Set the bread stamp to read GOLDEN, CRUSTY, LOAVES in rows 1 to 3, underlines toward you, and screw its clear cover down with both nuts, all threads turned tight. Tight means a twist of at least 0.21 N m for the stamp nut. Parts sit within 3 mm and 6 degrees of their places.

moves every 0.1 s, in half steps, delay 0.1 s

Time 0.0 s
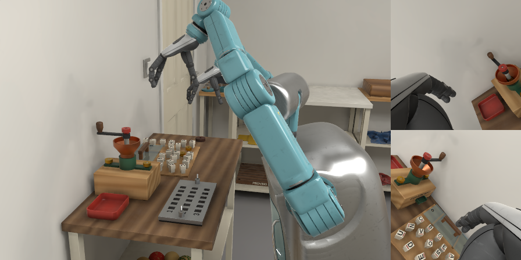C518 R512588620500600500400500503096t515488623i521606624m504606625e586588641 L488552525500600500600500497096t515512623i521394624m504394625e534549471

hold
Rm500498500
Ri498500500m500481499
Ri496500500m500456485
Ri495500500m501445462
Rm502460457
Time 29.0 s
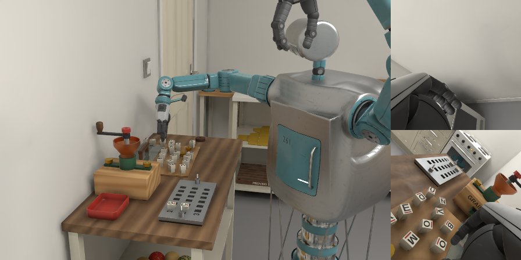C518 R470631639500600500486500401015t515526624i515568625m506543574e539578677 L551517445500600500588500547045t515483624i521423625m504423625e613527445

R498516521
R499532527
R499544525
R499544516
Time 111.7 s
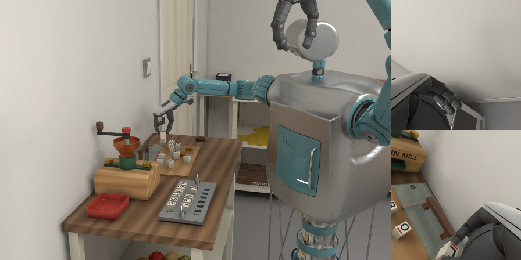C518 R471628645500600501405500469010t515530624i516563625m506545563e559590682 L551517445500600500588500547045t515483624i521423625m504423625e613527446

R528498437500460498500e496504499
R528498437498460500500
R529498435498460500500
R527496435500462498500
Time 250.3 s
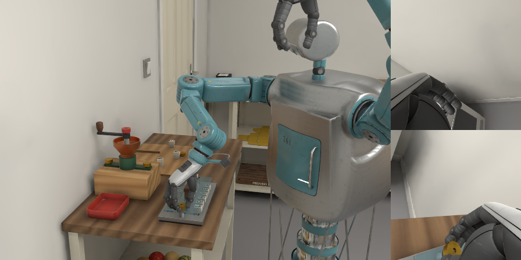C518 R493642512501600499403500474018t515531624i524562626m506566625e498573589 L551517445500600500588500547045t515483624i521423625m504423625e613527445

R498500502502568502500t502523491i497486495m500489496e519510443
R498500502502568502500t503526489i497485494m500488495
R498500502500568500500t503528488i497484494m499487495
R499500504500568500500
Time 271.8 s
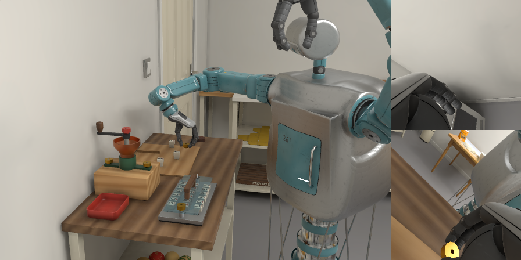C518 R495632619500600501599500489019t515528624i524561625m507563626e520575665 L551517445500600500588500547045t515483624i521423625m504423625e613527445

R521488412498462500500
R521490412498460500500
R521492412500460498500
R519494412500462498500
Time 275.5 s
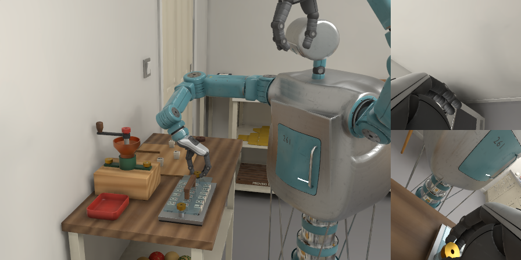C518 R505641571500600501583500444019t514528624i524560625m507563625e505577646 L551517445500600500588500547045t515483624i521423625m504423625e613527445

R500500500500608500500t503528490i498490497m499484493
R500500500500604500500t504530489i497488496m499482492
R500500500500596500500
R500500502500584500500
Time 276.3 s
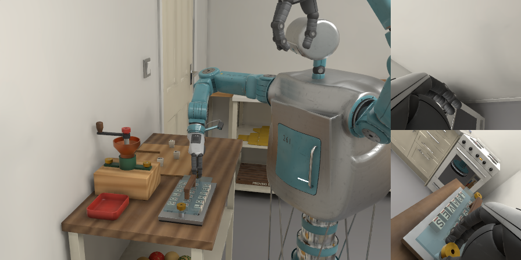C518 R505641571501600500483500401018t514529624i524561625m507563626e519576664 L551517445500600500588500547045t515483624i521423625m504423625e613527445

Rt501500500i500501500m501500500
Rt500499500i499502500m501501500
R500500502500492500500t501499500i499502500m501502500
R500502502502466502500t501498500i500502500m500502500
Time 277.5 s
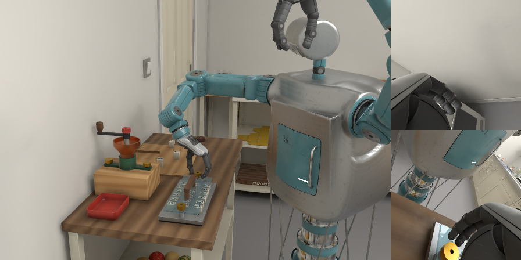C518 R505641571501600500596500471036t515522625i524572625m506572626e503576641 L551517446500600500588500547045t515483624i521423625m504423625e613527445

R500500500500386500500
R500502500500386502500t500504500i500498500m500497500
R500502500500386502500t500506500i500495500m500494500e481494416
R500502500500390500500t500506500i500495500m500494500
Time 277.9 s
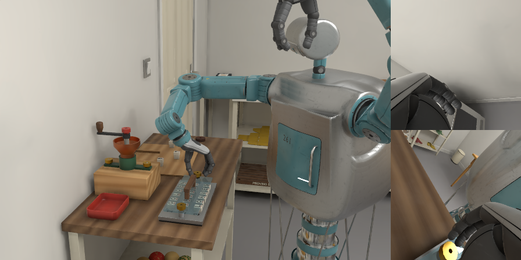C518 R505641571501600500591499542030t515525625i524570625m506570626e497576623 L551517445500600500588500547045t515483624i521423625m504423625e613527445

R498500500500422502500t500506500i500495500m500494500
R498500502500462502500t500500499i500495500m500494500
Rt500500499i500495500m500494499
R500500502500506500500t500506498i500498499m500497498
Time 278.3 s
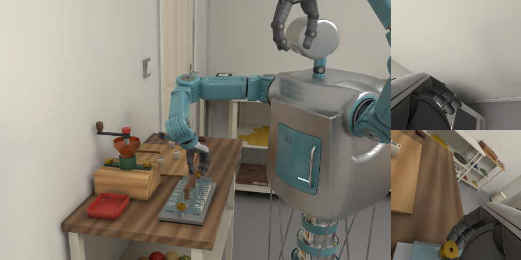C518 R505641571500600500569500572023t515526625i524564626m506563626e496575617 L551517445500600500588500547045t515483624i521423625m504423625e613527445

R500500500500546500500t501519495i499495498m500494497e503498524
R498500500500588500500t503529491i498490497m499489495
R498500500500610500500t504532488i498488496m499486494
R500500502500614500500i498487496e519502582
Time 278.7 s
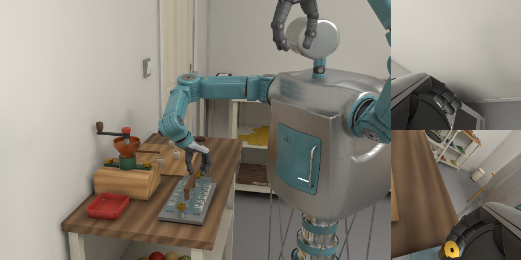C518 R505641571500600500598500518019t515530624i523563625m506563625e498576626 L551517445500600500588500547045t515483624i521423625m504423625e613527445

R500500502500614500500i498487495m500485493
R500500502500614500500
R502500502500614500500e544498595
R502500502500614500500
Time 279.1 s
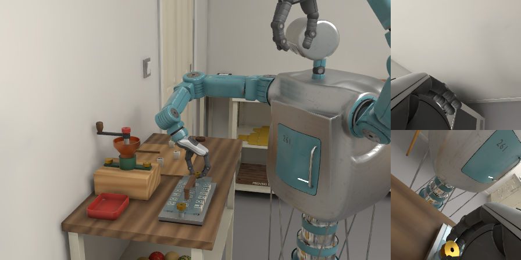C518 R505641571500600501580501440019t515530624i523563625m507563625e504576644 L551517446500600500588500547045t515483624i521423625m504423625e613527445

R500500502498612500500
R500500502498610500500
R502500502500598500500
R502500502500586500500
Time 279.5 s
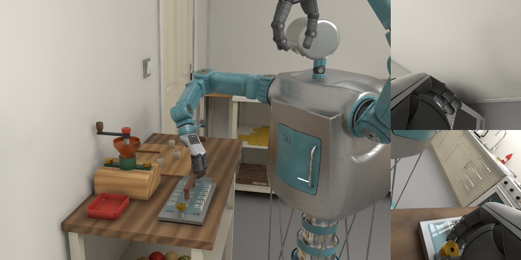C518 R505641571500600501525501403019t515530624i523563625m507564625e515576660 L551517445500600500588500547045t515483624i521423625m504423625e613527445

R502500502498576500500
R502498502498552500500
R502498500498524500500t503523492i499489497m499487495
R502498500500508500500t501509498i499496499m500495498
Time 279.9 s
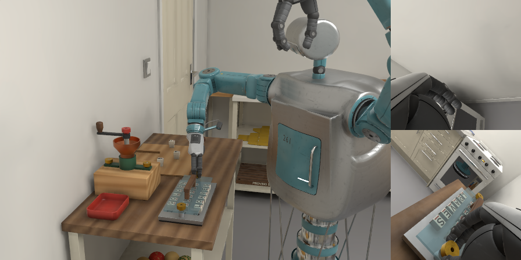C518 R505641571500600500486500401019t515530624i524564625m507564626e519576664 L551517445500600500588500547045t515483624i521423625m504423625e613527445

Rt500499500i500501500m500501500
Rt500499500
R502500500500500500500t500499500i500502500m500501500
Rt501498500i500502500m500502500
Rt501495500i500505500m500505500
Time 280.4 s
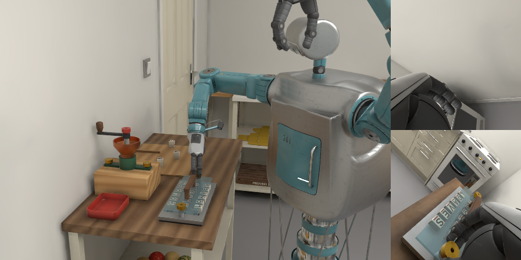C518 R505641571500600500485500401024t515527624i524566625m507566626e519576664 L551517445500600500588500547045t515483624i521423625m504423625e613527445

Rt500494500i500506500m500506499
Ri500504500
Rt500498500
R500500500500486500500e495492495
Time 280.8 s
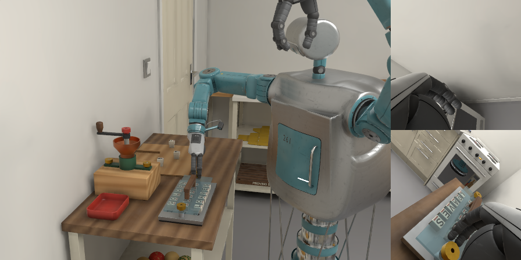C518 R505641571500600500485500401036t515522624i524572625m507572625e519576664 L551517445500600500588500547045t515483624i521423625m504423625e613527445

R500502502500456500500
R498500500500432500500m500499500
R498500498500416500500
R500500498500404500500
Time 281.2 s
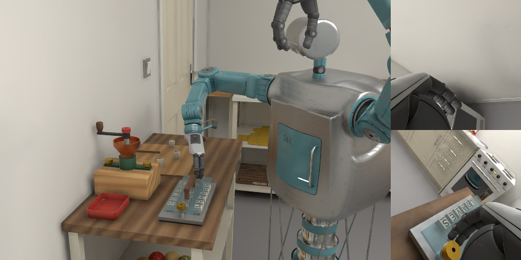C518 R505641571500600501528501404036t515521624i524572625m507572625e515575659 L551517445500600500588500547045t515483624i521423625m504423625e613527445

R500500498500394500500
R500498498498388500500e444498418
R500498498498386500500
R500500498500386500500
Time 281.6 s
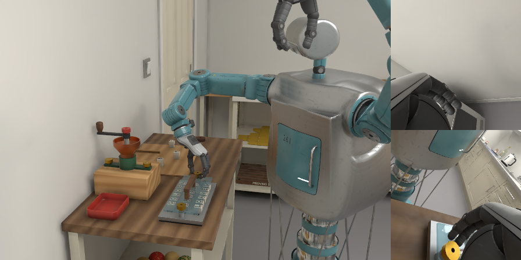C518 R505641571500600500583500444035t515521624i524572625m507572625e504575644 L551517445500600500588500547045t515483624i521423625m504423625e613527445

R502500500500386500500e462500406
R500500500500386502500
R500500500500386502500e476492413
R500502500500386502500
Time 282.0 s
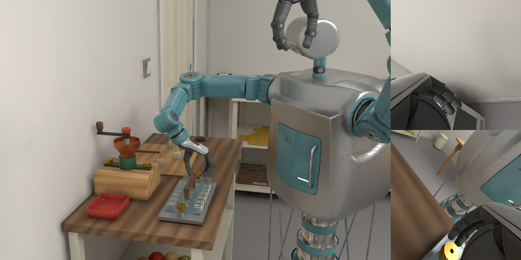C518 R505641571501600500595500533035t515521624i524572625m507572625e497575625 L551517445500600500588500547045t515483624i521423625m504423625e613527445

R500502500500386502500
R502500500500386502500e494488442
R502500500500388502500t500505500i500495500m500495500e497466447
R500500500500388500500e500452453
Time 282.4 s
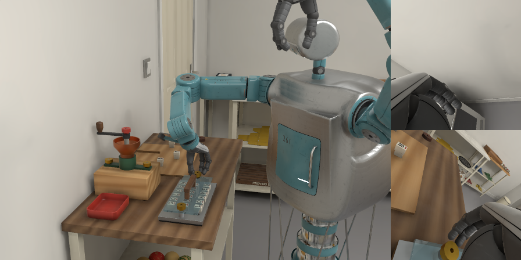C518 R505641571500600500540500592033t515522624i524570625m507570625e496572612 L551517446500600500588500547045t515483624i521423625m504423625e613527445

R500500500500406500500t500505500i500495500m500495500
R500500500500444500500t500505500i500495500m500495500
R500500500500478500500i500495500m500495500
R500500500500496500500t500499500i500495500m500495500
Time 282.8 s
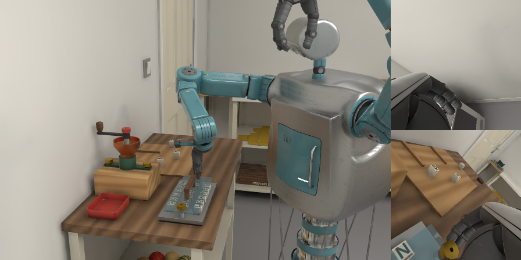C518 R505641571500600500494500600023t515527625i524564626m507564625e496567609 L551517445500600500588500547045t515483624i521423625m504423625e613527445

R500502500500524500500t500505498i499498499m500499499
R498502500500568500500t501517495i499493498m499494497e500506508
R498502500500602500500t503528491i498489496m499489495
R498500500500614500500t504530489i498486495m499487494
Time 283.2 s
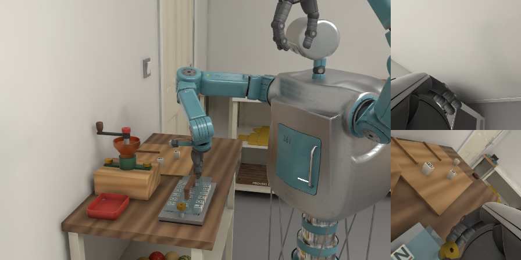C518 R505641571500600500525500597020t514528624i524563625m506563625e496569611 L551517445500600500588500547045t515483624i521423625m504423625e613527445

R500500500500614500500m499486494e502514551
R498500502500614500500t505529489
R498500502500614500500i497486495
R498500502500614498500
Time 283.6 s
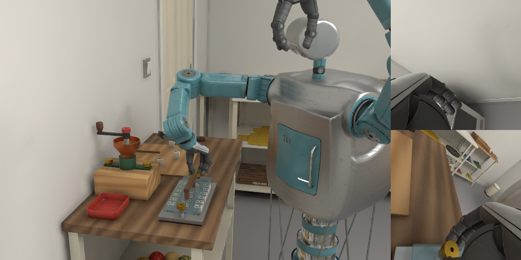C518 R505641571499600500588500547018t514530624i524563625m506562625e497572622 L551517445500600500588500547045t515483624i521423625m504423625e613527445

R498500502500614498500e522504587
R500500502500614500500
R500500502500614502500
R501500504498614500500e549500598
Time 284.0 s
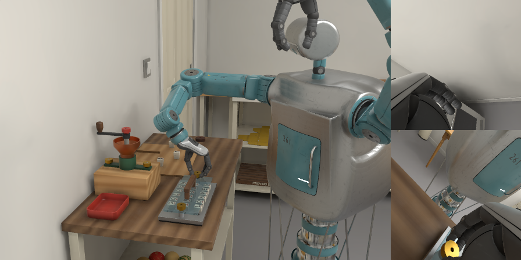C518 R505641571500600501591501458018t514530624i523563625m505562625e503573641 L551517445500600500588500547045t515483624i521423625m504423625e613527445

R501500504498614500500
R501500504500612500500
R501500504500606500500
R501500504498592500500
